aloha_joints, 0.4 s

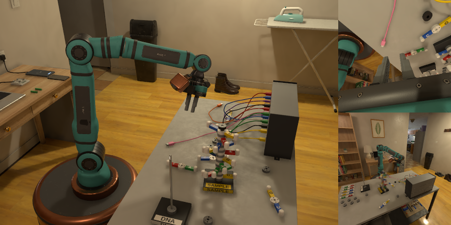R joints -23 -1 105 -20 92 131, 572 131 177, -12 -42 -90, 96 -28 0, 24. Base. Camera 917 -1151 897, -29 82 -49, 95 32 -2
[-0.397, -0.012, 1.838, -0.351, 1.604, 2.289, 0.22, 0.000, 0.000, 0.000]

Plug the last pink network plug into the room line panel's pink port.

[-0.283, -0.045, 2.004, -0.222, 1.586, 2.653, 0.22, 0.000, 0.000, 0.000]
